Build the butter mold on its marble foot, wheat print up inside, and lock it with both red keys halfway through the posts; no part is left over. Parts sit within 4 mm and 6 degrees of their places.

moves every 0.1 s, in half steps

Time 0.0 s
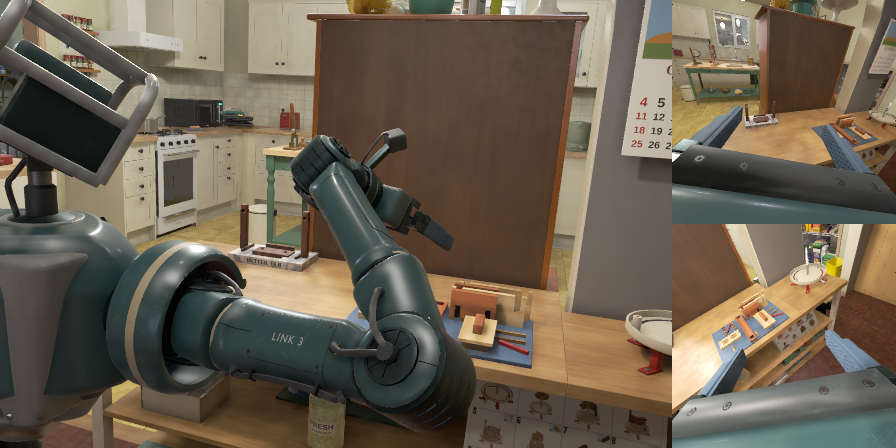C513 R531547454565550557565502424110e518554360 L381520538566507575574513434110e294571505

hold
R500496500 L500496500
R500486500e500486500 L500486500e500486500
R500474500e499470499 L500472500e503474503
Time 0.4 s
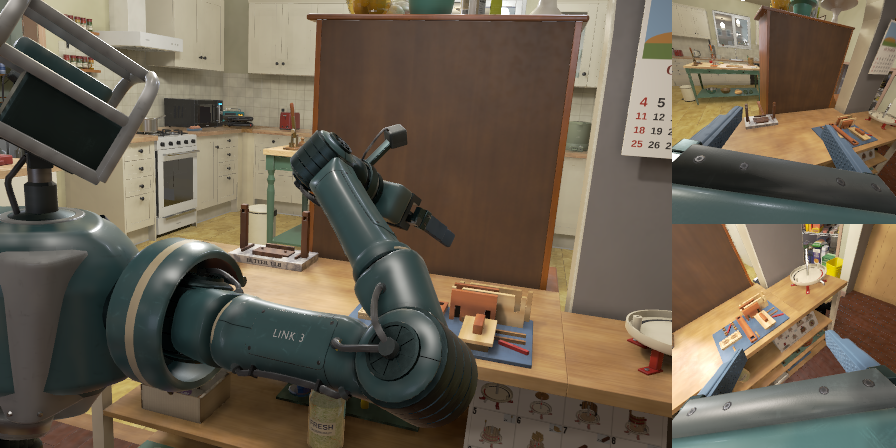C513 R531545454565550557565502424110e519553360 L381519538566507575574514434110e293569504

R500460500e499458499 L500460500e503462503
R500450500e504456504 L500450500e493444493
R500448500e507458510 L500446500e489438486
R500454500e506460506 L500454500e493446490
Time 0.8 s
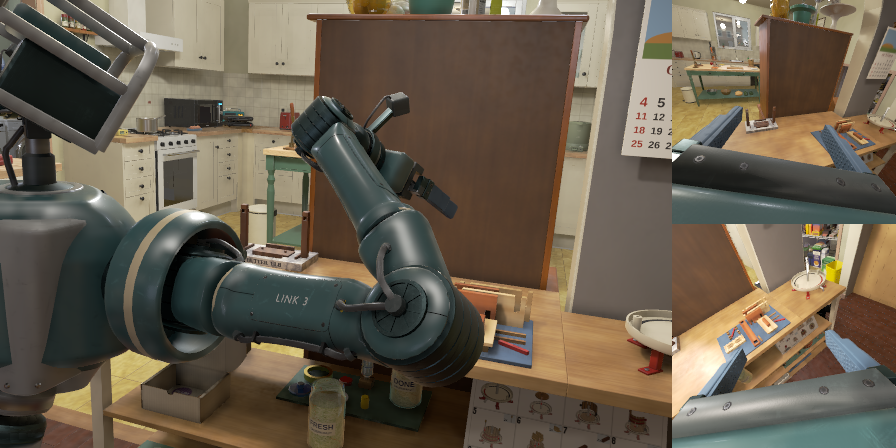C513 R531534454565550557565502424110e519544361 L380507538566507575574514434110e292558503

R500456500e503458503 L500456500e497454497
R499456501e499454499 L500458500e503458503
R500458500e500458500 L500458500e501460501
R500458500e500458500 L500458500e500458500
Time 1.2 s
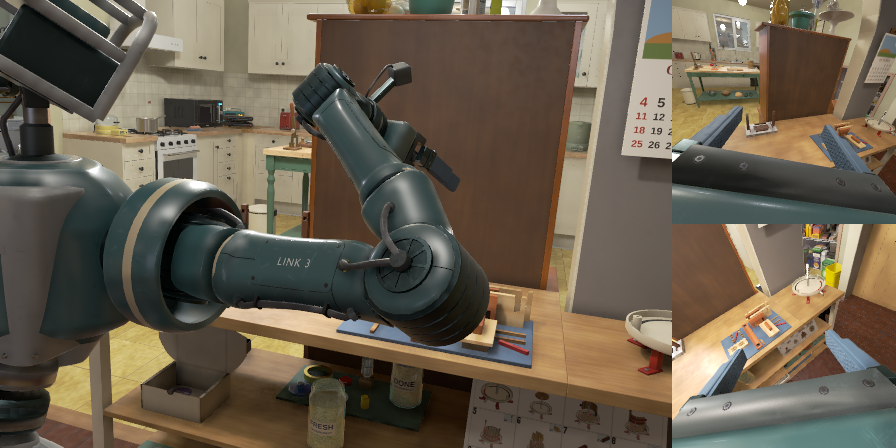C513 R531525454565550557565502424110e520535361 L380498538566507575574513434110e292549502

R500458500e500458500 L501458499e499456499
R500460500e499458499 L500460500e501460501
R500460500e499458499 L500462500e504464504
R500462500e496456496 L501462501e506466509
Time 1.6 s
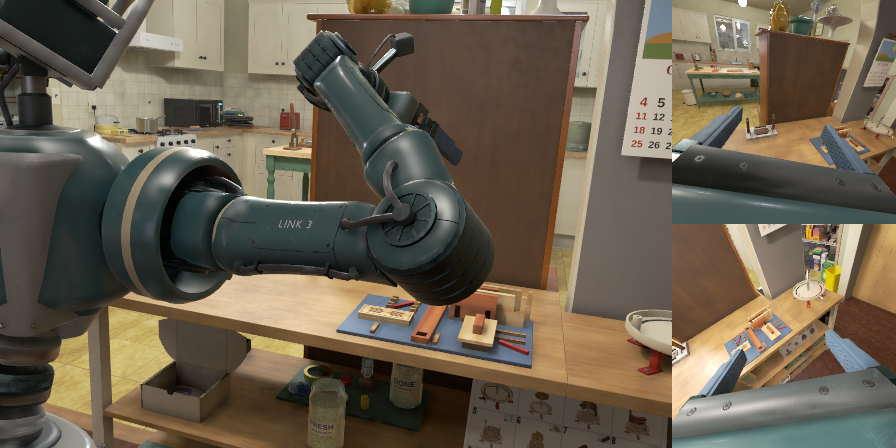C513 R531517454565550557565502424110e519526361 L380490538566507575574513434110e292540502

R500468500e492456489 L500468500e513476516
R500480500e492468491 L500480500e511488514
hold
L500498500
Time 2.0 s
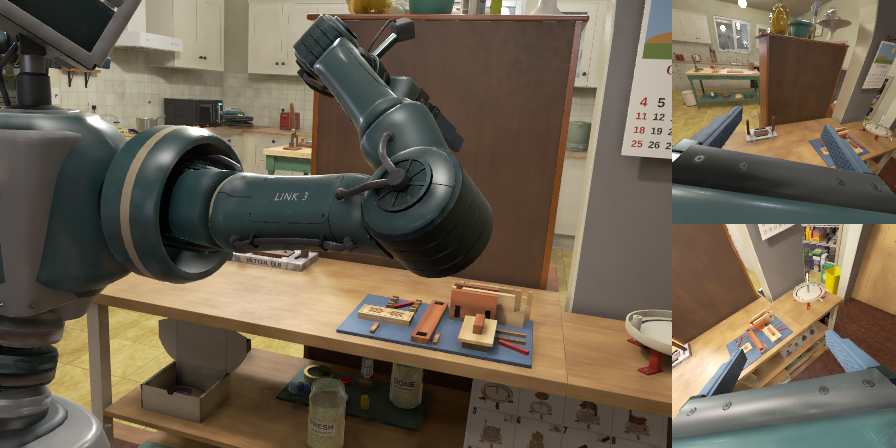C513 R531512454565550557565502424110e518519360 L381486538566507575574514434110e294537505

hold
hold
hold
B500500499
B501502495
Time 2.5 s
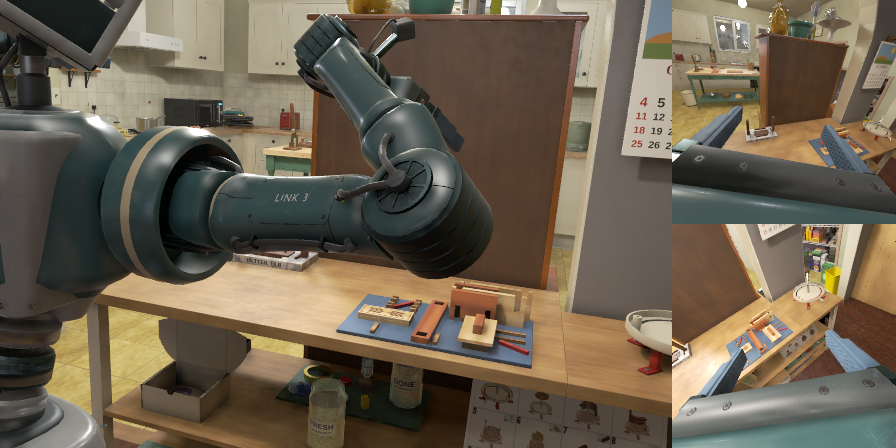C513 R531512454565550557565502424110e518520360 L381486538566507575574513434110e294536505

B502504488
B503506480
B504509473
B505511466
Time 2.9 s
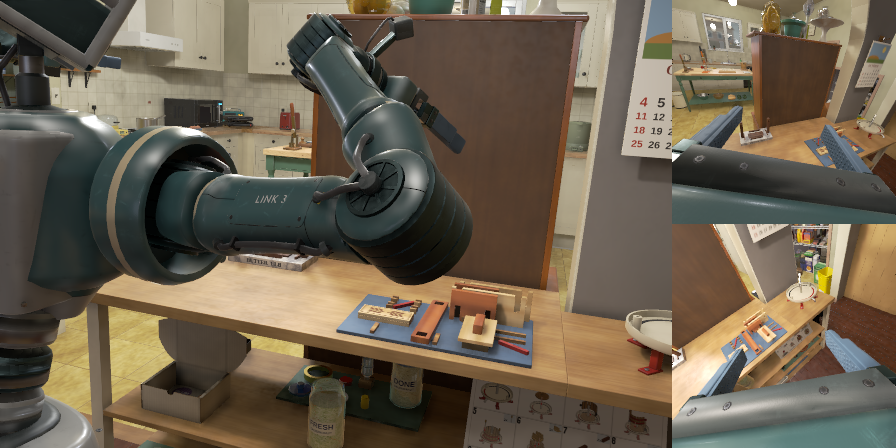C513 R530512448569550553560502420110e513520356 L386486542571507570569514429110e296536513

B506513459
B507515453
B508517447
B509518442
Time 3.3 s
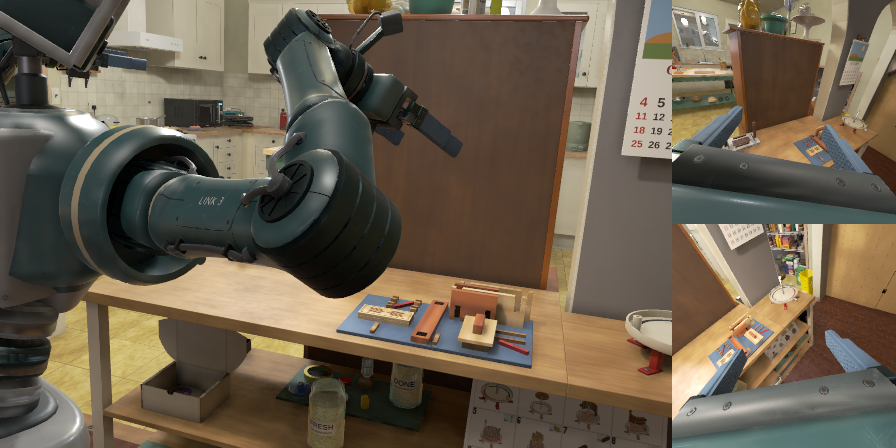C513 R528512435576550542548502412110e498520347 L399486549580507559558514420110e306536532

B510519437
B511521432
B512523427
B512524424
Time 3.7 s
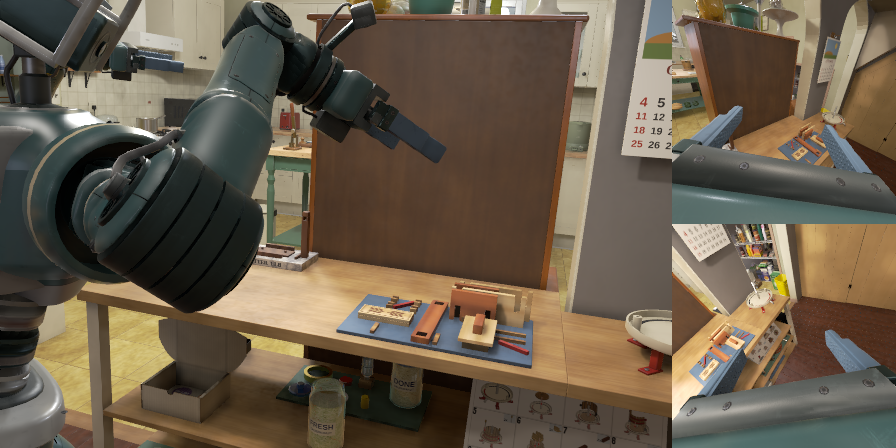C513 R522512417583550525528502404110e475520337 L420486555591507541540513409110e324536557

B512524421
B513525418
B514526416
B514526416
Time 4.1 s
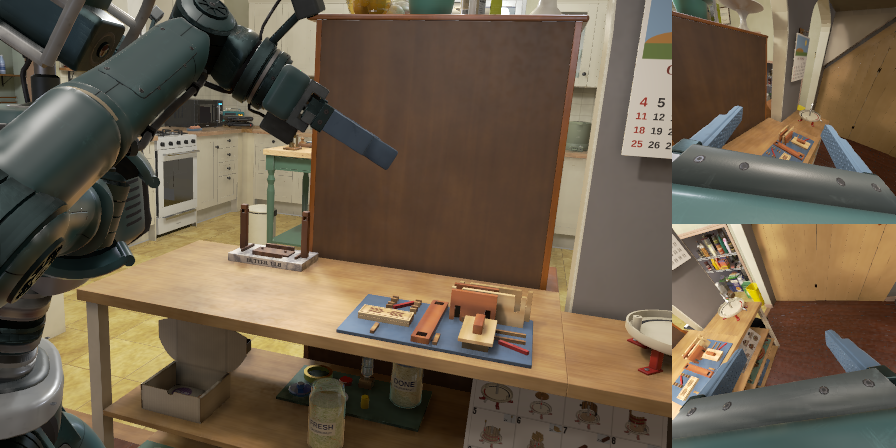C513 R510512398587550504504502400110e445520332 L445486557598507518517513402110e352536583

B514526416
B514526415
B513526416
B513526418
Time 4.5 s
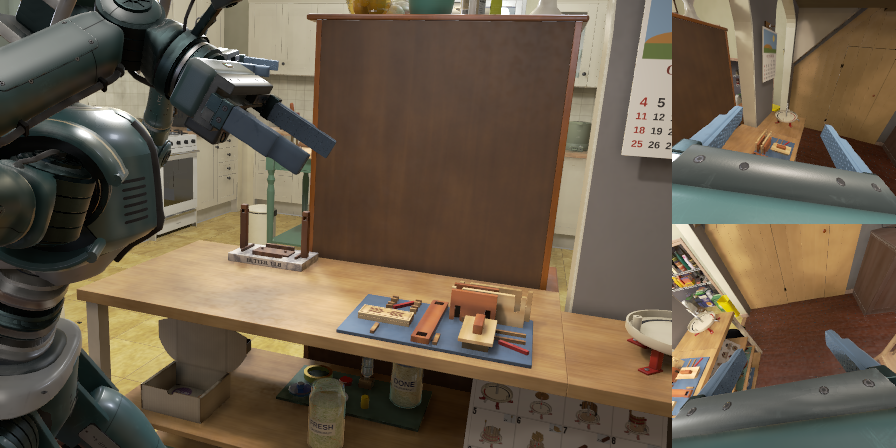C513 R493512382585550482479502402110e414520335 L470486553599507492491513401110e387536601

B513525420
B513524423
B512523426
B511522430
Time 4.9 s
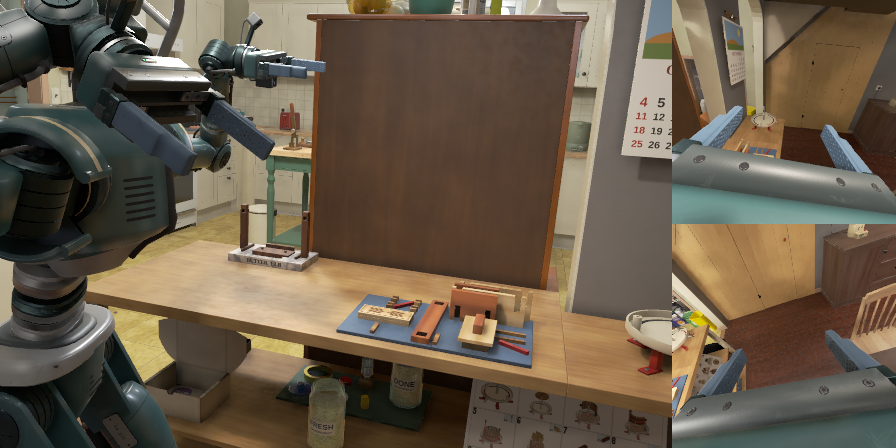C513 R475512372579550463457502410110e386520345 L492486543595507470469513406110e422536609

B510520434
B509519439
B509517444
B508516450
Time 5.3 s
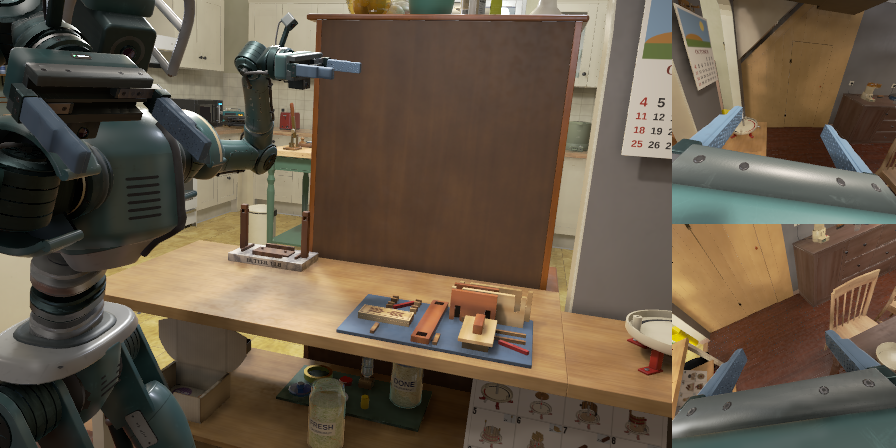C513 R459512367571550450441502419110e366520357 L506486533588507453453513413110e451536610

B507514456
B505512463
B504510469
B503507476
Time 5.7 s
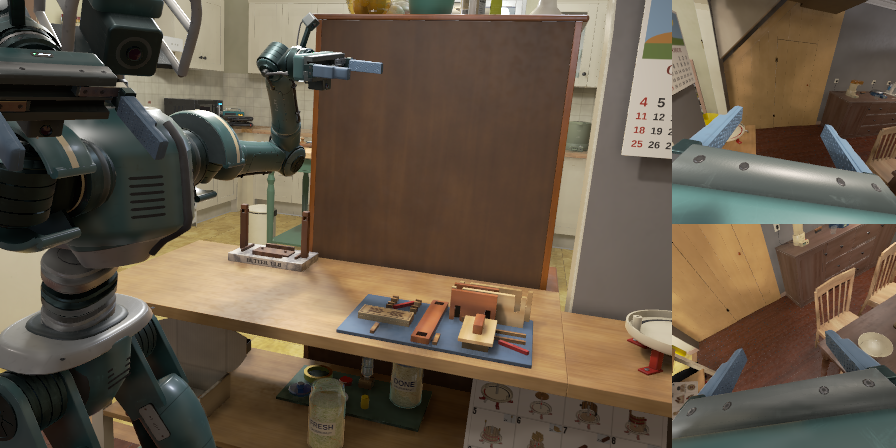C513 R450512366565550443433502426110e355520366 L514486525583507444444513418110e469536608

B503505484
B502503491
hold
B500502500
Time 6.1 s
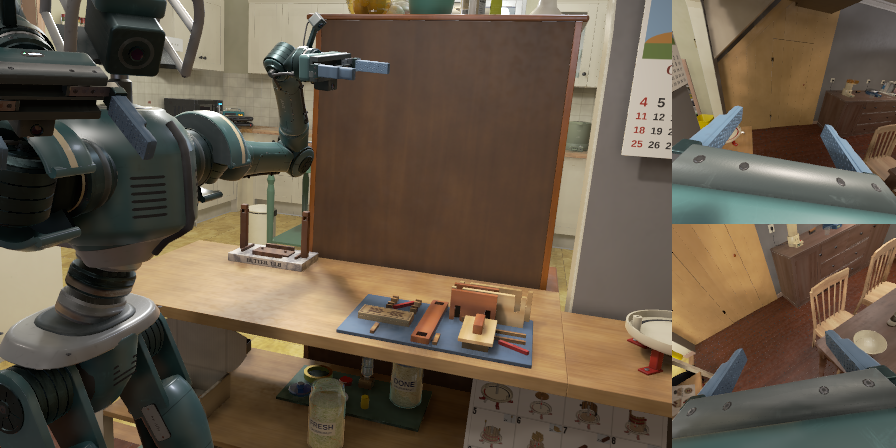C513 R448512366564550441431502427110e353520369 L516486524581507442442513420110e474536607

B499504501
B500507500
B500509500
B500510500
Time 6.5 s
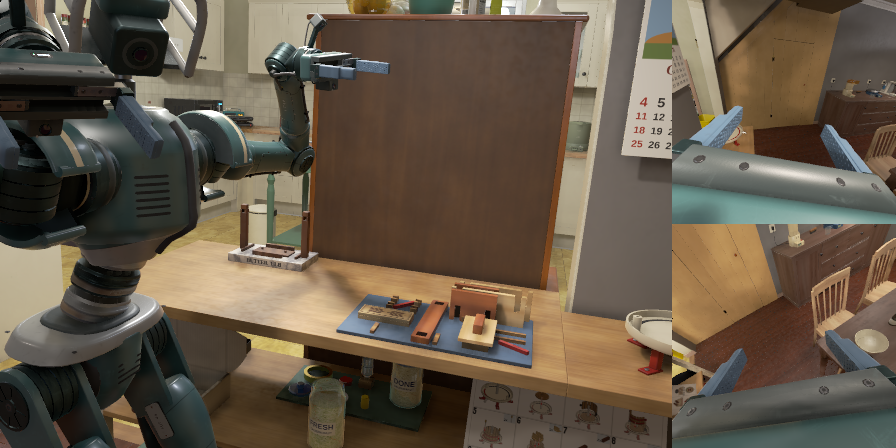C513 R449512369564550441431502427110e354520371 L517486527581507442442513420110e475536609

B500509500
B500508500
B500506500
B500504500
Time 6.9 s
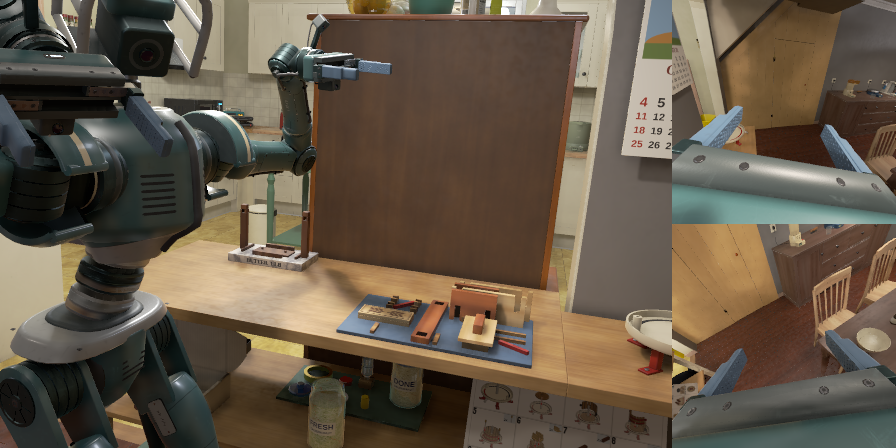C513 R450512372564550441431502427110e355520374 L518486530581507442442513420110e476536613

hold
B500501500
B500501500
B500502500
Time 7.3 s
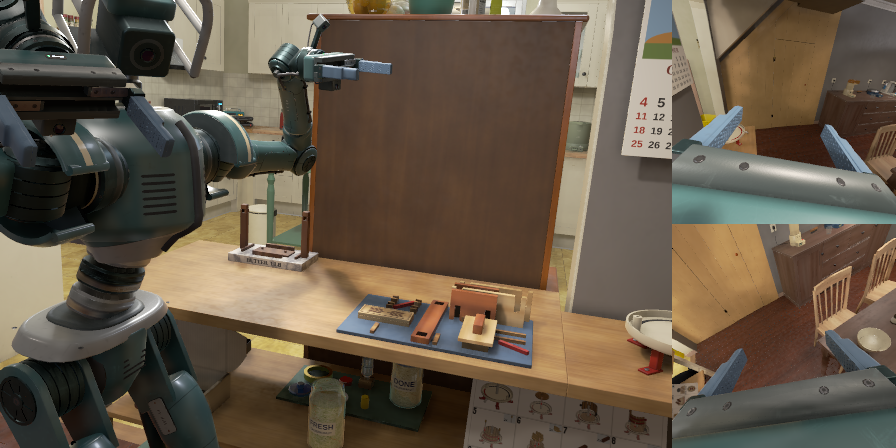C513 R450512372564550441431502427110e355520375 L518486530581507442442513420110e476536613

B500503500
B500504500
B500505500
B500505500
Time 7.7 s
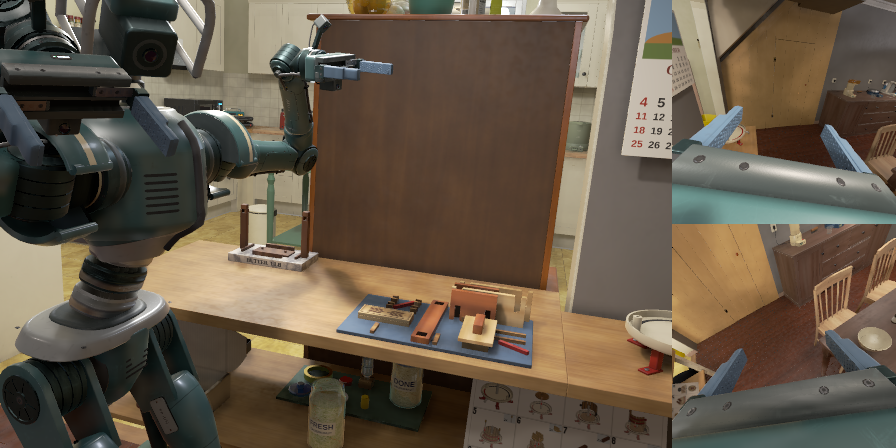C513 R451512374564550441431502427110e356520376 L519486532581507442442513420110e477536615

B500505499
B500505499
B500505500
B500504501
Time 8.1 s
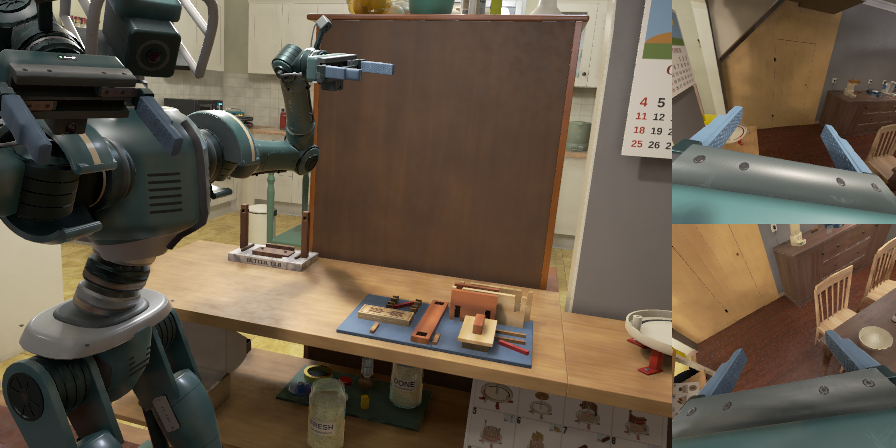C513 R451512376564550441431502427110e356520379 L520486534581507442442513420110e477536617

B500504500
B500503500
B500502500
hold
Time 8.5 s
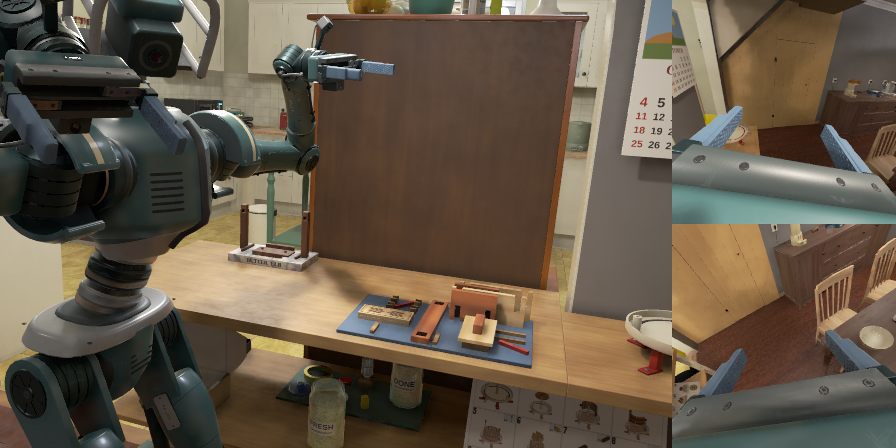C513 R452512377564550441431502427110e357520380 L520486535581507442442513420110e478536618

hold
hold
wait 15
L504506501501500501462
L510516504500498503500
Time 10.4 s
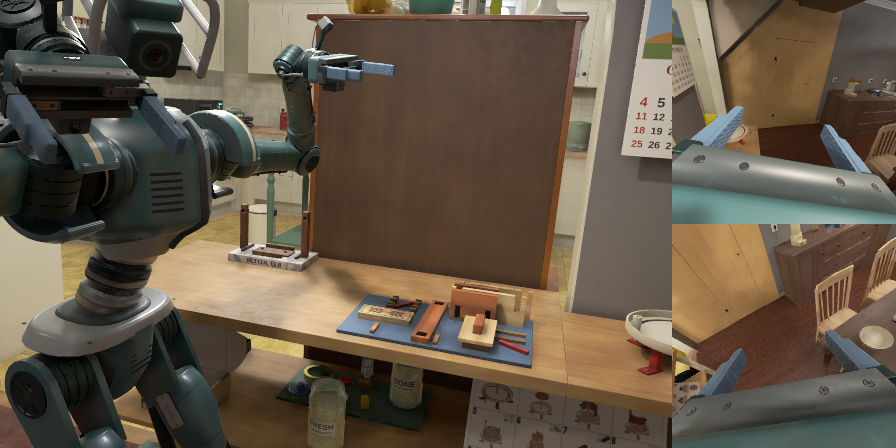C513 R452512377564550441431502427110e357520380 L520486535581508442442514420104e478537618

L518528507501498507500
L525540509503498509500
L535556513506496511500
L541570516506494514500
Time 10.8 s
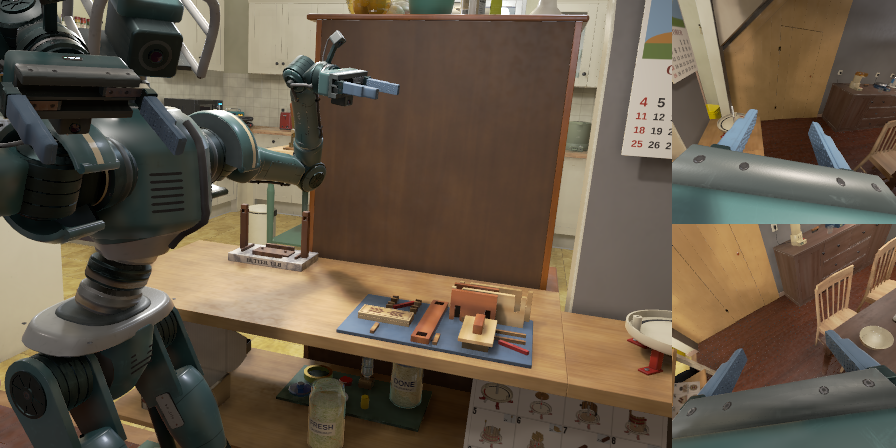C513 R452512377564550441431502427110e357520380 L527497537582515445443511419072e482546614

L547582519506494517500
L548590520507494518500
L547594522508492520500
L544596522508492520500
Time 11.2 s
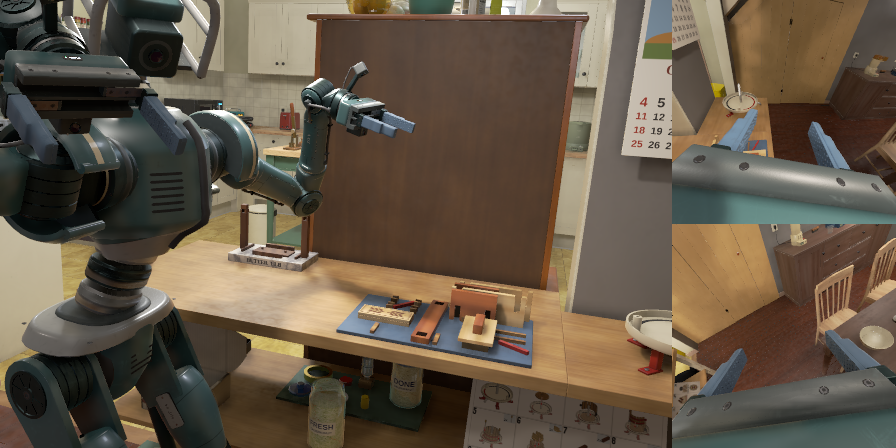C513 R452512377564550441431502427110e357520380 L537517542581529450446508416072e481562609

L541598521508492520500
L537598523507492521500
L532600524507492521500
L530602524507492521500
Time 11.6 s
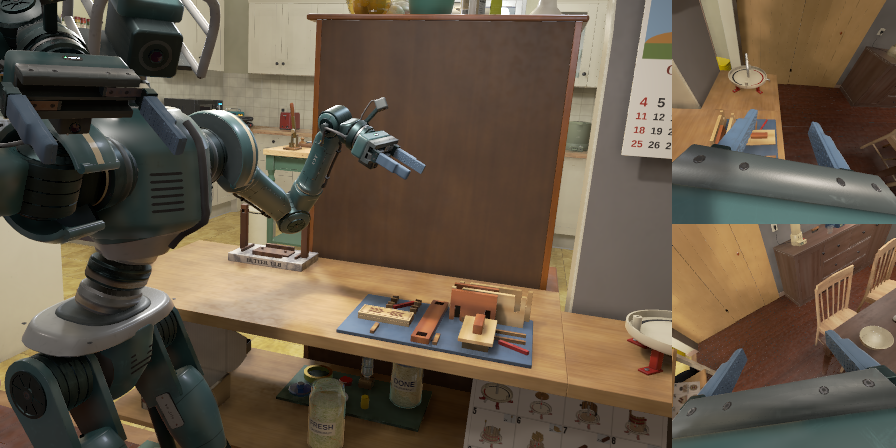C513 R452512377564550441431502427110e357520380 L545539547578544456450504414072e474573606

L525602523508492523500
L522602523510492521500
L518602524510492521500
L513606524508492523500
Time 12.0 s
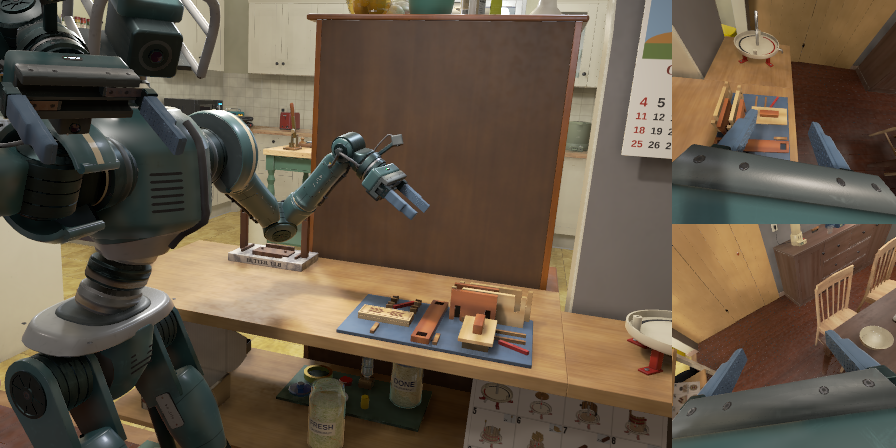C513 R452512377564550441431502427110e357520380 L549561552572559464454502411072e466579605

L508604523507492521500
L504604524507492521500
L500604525508492523500
L496606524508492523500
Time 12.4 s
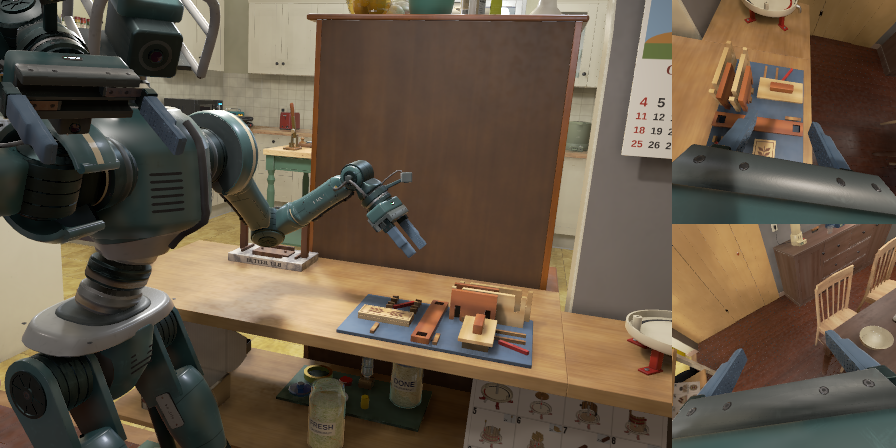C513 R452512377564550441431502427110e357520380 L549585558563572472459500409072e460583605

L491604523508492523500
L487600521508492520500e476516493
L484590521507492518500e477514491
L484578518506494517500e483510494
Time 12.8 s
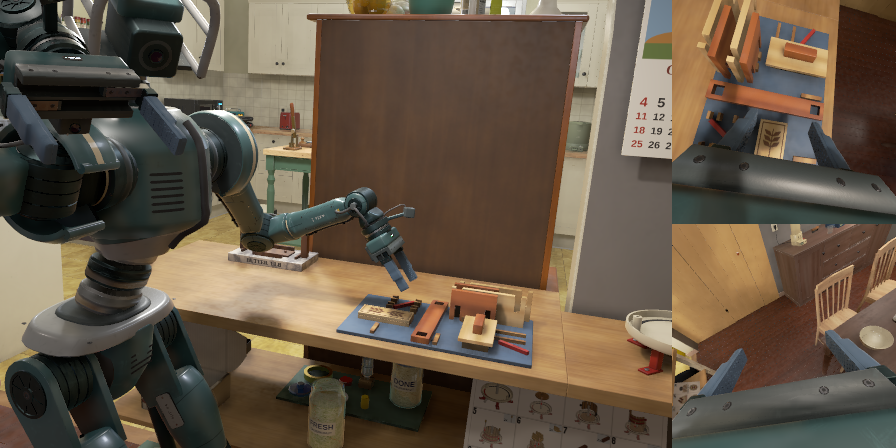C513 R452512377564550441431502427110e357520380 L546605562553582479464500407072e454586604

L486562514506496514500
L487548510504496510500
L491532508503496506500
L494520506501498504500
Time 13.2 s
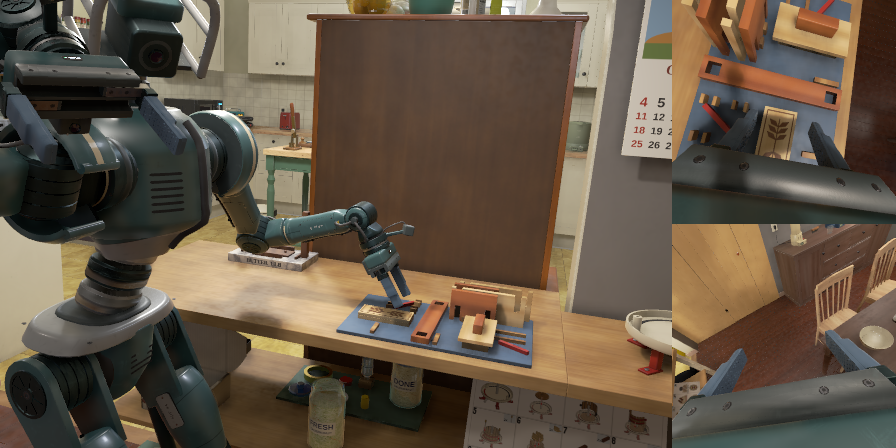C513 R452512377564550441431502427110e357520380 L544615564548586483467500406072e452587603

L497510503
hold
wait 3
L501502501
L501508501
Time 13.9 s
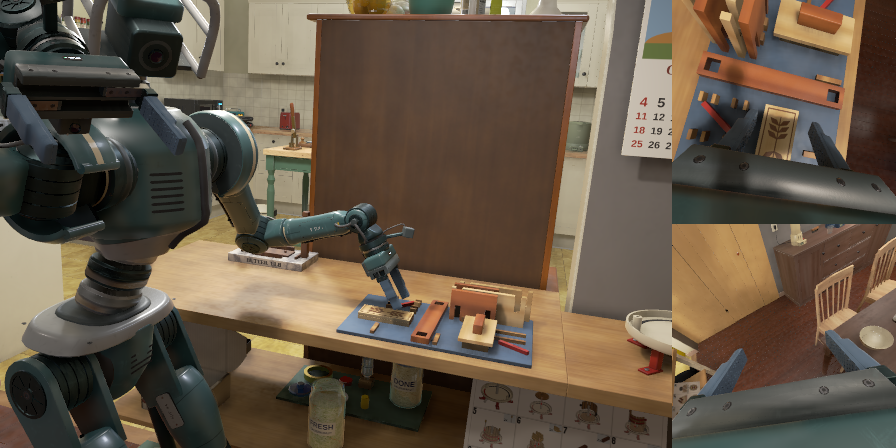C513 R452512377564550441431502427110e357520380 L543616565547586483467500406072e451587603

L501518501501500501500
L500524503
L501526501
L500526500
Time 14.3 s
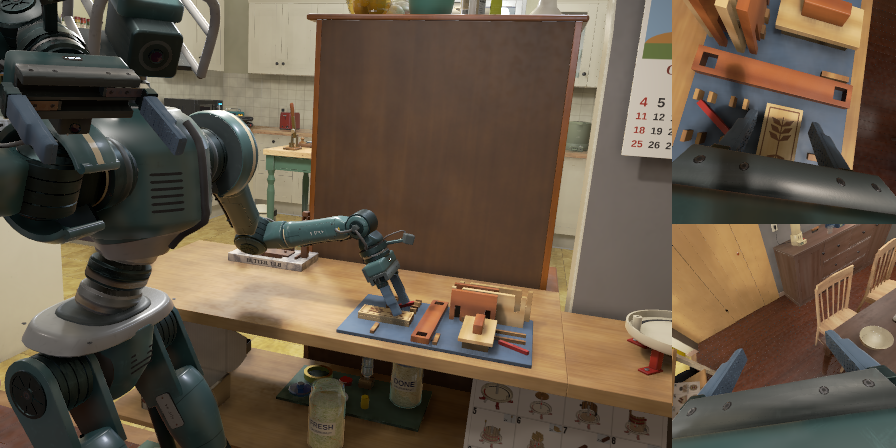C513 R452512377564550441431502427110e357520380 L544620565547587484467500406072e451588603

L500522500
L500516500
L500512500
L500508500
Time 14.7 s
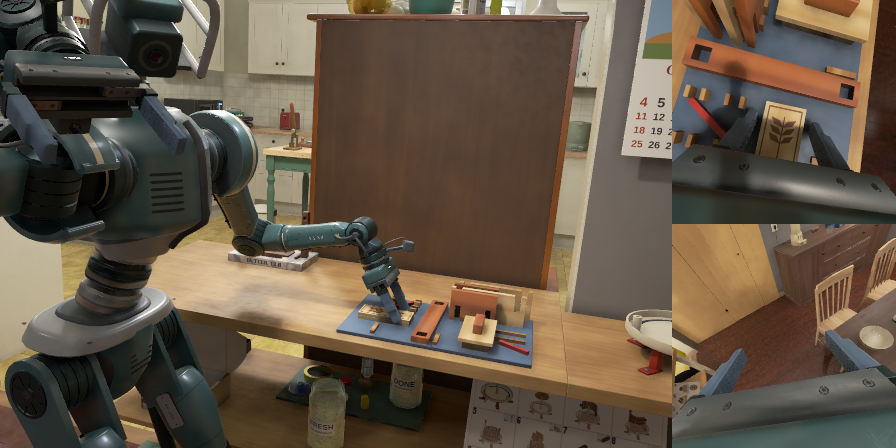C513 R452512377564550441431502427110e357520380 L544624565547587484467500406072e450588602

hold
hold
L500500500500500500460
L500500500500500500460
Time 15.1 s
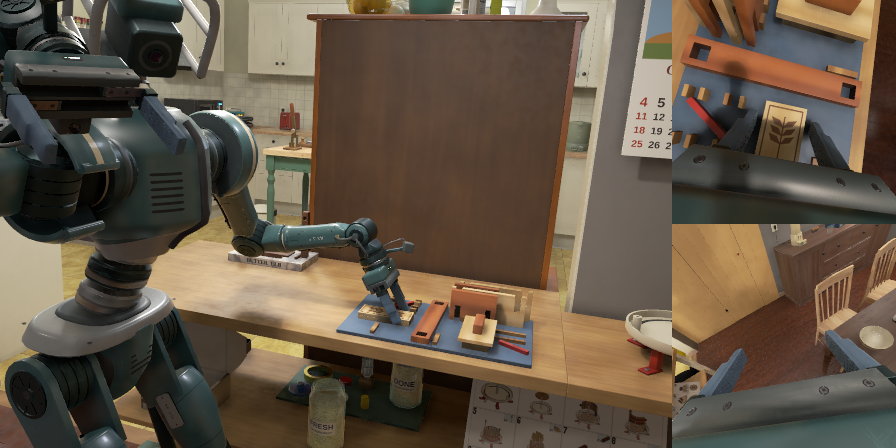C513 R452512377564550441431502427110e357520380 L544625565547587484467500406069e450589602

L500500500500500500460
L500500500500500500460
L500500500500500500490
L500500500500500500490
L500500500500500500490
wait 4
L500492500
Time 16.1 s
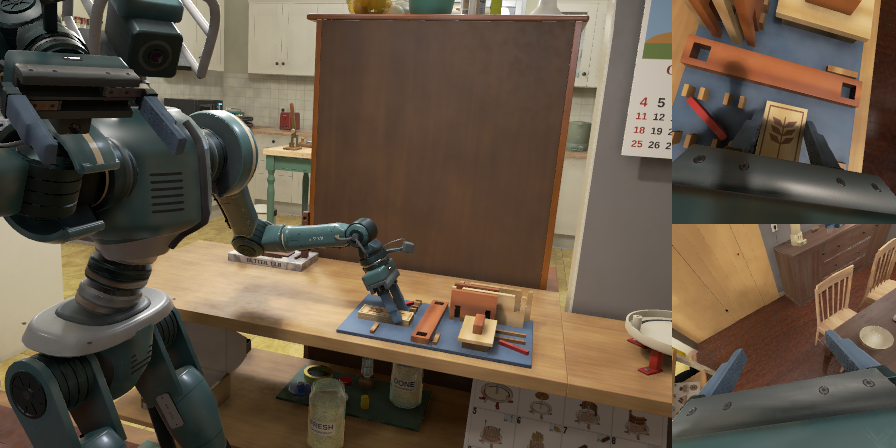C513 R452512377564550441431502427110e357520380 L544625565547587484467500406056e450589602

L499484501
L496472507
L489464517
L477460531
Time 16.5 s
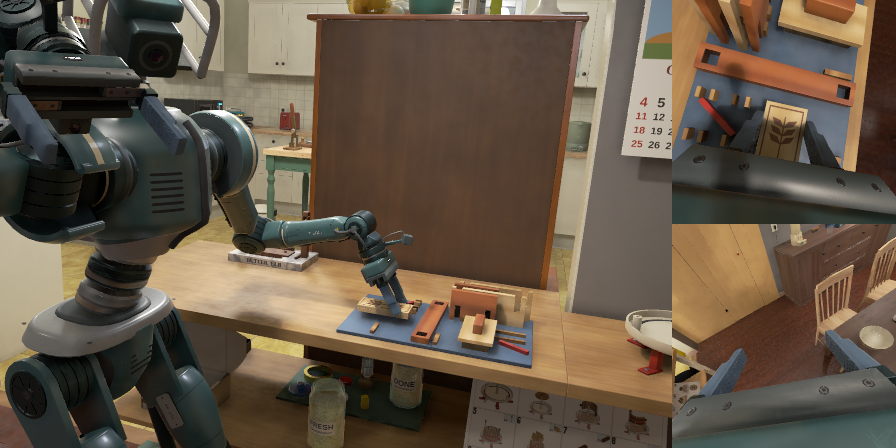C513 R452512377564550441431502427110e357520380 L543619567547587484467500406056e449587604

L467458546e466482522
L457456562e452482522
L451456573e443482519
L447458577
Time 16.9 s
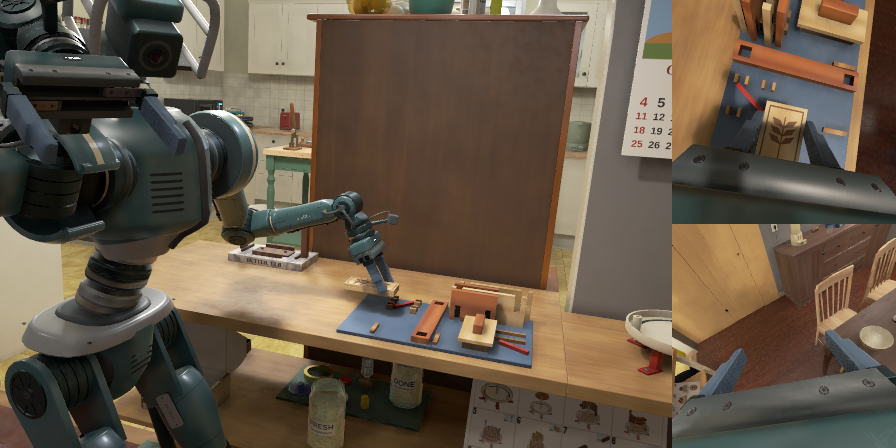C513 R452512377564550441431502427110e357520380 L534610580547587483467500406056e439583609

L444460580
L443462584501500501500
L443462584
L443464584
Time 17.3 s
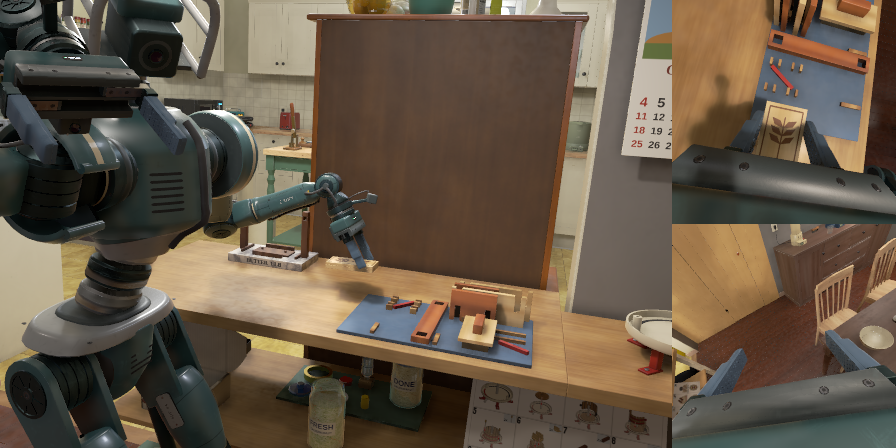C513 R452512377564550441431502427110e357520380 L522601597547587484467500406054e426580610

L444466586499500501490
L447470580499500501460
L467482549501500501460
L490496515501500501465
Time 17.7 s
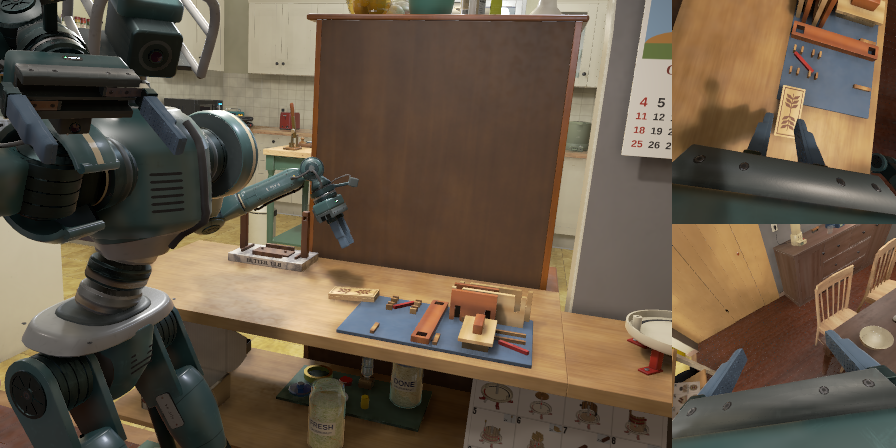C513 R452512377564550441431502427110e357520380 L511594613547587483467500406026e419577610

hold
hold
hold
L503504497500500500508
